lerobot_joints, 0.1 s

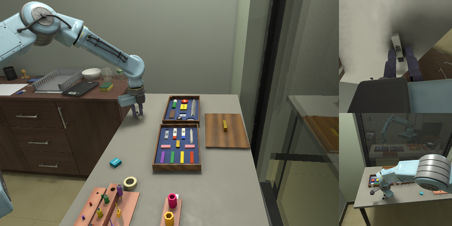R joints -24 69 -33 73 26 58 71, 684 81 20, 0 0 -100, -96 27 0, 18. Torso joints 507. Camera 241 -637 486, 56 66 -50, 74 -67 -6
{"j1.pos": -24.3, "j2.pos": 68.9, "j3.pos": -32.8, "j4.pos": 73.3, "j5.pos": 26.1, "j6.pos": 58.1, "j7.pos": 71.5, "grip.pos": 25, "t1.pos": 506.6}

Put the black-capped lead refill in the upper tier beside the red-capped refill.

{"j1.pos": -24.1, "j2.pos": 69.2, "j3.pos": -32.7, "j4.pos": 73.1, "j5.pos": 26.2, "j6.pos": 57.9, "j7.pos": 71.4, "grip.pos": 13, "t1.pos": 506.6}
